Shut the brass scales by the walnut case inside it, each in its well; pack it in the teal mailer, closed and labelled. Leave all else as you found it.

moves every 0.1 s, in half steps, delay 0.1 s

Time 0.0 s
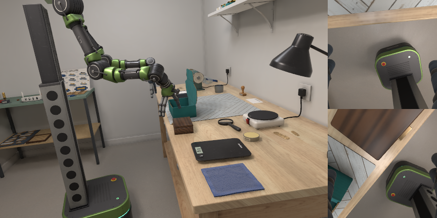C516 R503590557504600500431503428126t500425646i512574647m488574647e407526573 L472590677502600500492500400126t500575645i512426647m488426647e387520690

R498498501 L498498501
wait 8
R496494501t500501500i500499500m500499500
R494474495501504496500t500509500i500491500m500491500
R490452486503512489500t500512500i500488500m500488500
R480434460510524476500t500511499i500489499m500489499
R470430434515538464500t500510499i500490499m500490499
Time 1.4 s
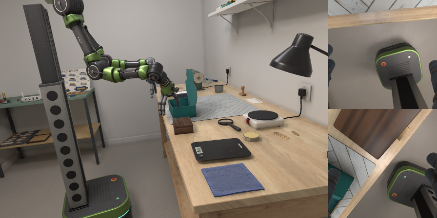C516 R502585555508600501428506431111t500435646i512563647m488563647e402527573 L473590677502600500492500400126t500575645i512426647m488426647e387520690

R463440409521546457500t500511500i500489500m500489500
R460456397524548453500t500512500i500488500m500488500 L496498501
R460478399528548454500t500512500i500488499m500488499
R464494411531544458500t500512495i500488494m500488494
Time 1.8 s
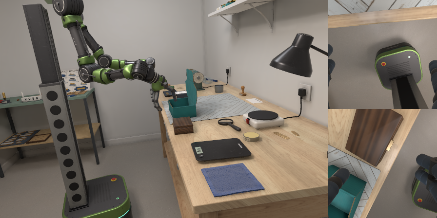C516 R498576542530595508418530451087t500447646i512552647m488552647e392529574 L472590677502600500492500400126t500575645i512426647m488426647e387520690

R474508439527536465500t500512490i500487489m500487489
R484512465519528474500t500513485i500488486m500488486
R492510488512516484500t500506499i500496500m500496500
Rt500501497i500500497m500500497
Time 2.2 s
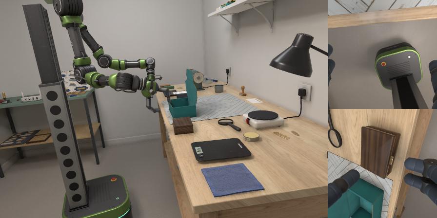C516 R494576530553584513420555477054t500463636i512534636m488534636e386530576 L472590677502600500492500400126t500575645i512426647m488426647e387520690

Rt500502499i500499499m500499499
Rt500512494i500491495m500491495
Rt500502496i500500498m500500498
Rt500504498i500497499m500497499
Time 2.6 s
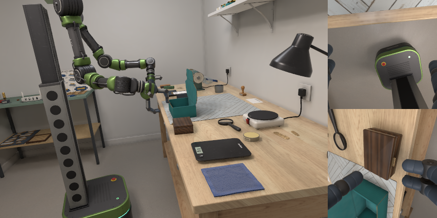C516 R493577529556582514421558481045t500469633i512531634m488531634e385530577 L472590677502600500492500400126t500575645i512426647m488426647e387520690

Rt500496498i500502498m500502498
R497496503
R495496504t500497499
hold
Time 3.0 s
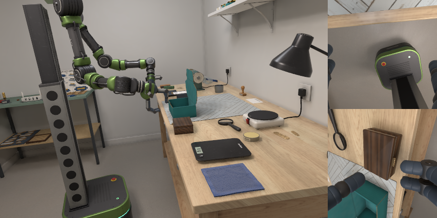C516 R493577529556582514421558481044t500469630i512530631m488530631e385530577 L472590677502600500492500400126t500575645i512426647m488426647e387520690

Rt500499500
R498496501
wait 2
R504516513499500498500
R510538528501502496500
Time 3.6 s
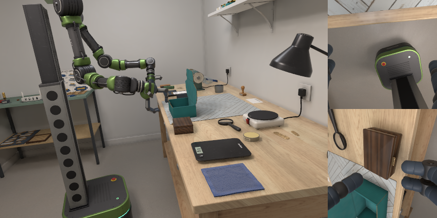C516 R493576530556582514421558481046t500468630i512531631m488531631e385530577 L472590677502600500492500400126t500575645i512426647m488426647e387520690

R518566547502502491500
R525582557503502489500
R529592558501500489500
R530594552502500491500
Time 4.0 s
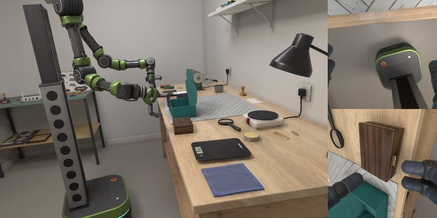C516 R497588537560579514423562482046t500467630i512531631m488531631e385530577 L472590677502600500492500400126t500575645i512426647m488426647e387520690

R530588537
R529576523
R530550510
R531524506
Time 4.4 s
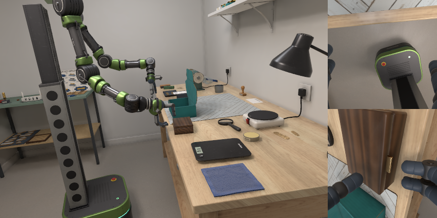C516 R503602543563577515425564483046t500467630i512531631m488531631e391529574 L472590677502600500492500400126t500575645i512426647m488426647e387520690

R526496503
R520476503
R513458500
R511448501
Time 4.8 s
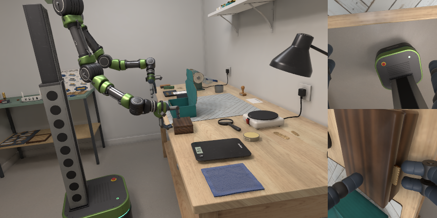C516 R508603544563577514425564483046t500467630i512531631m488531631e396529572 L472590677502600500492500400126t500575645i512426647m488426647e387520690

R515438502
R523432502
R534430501
R542432500
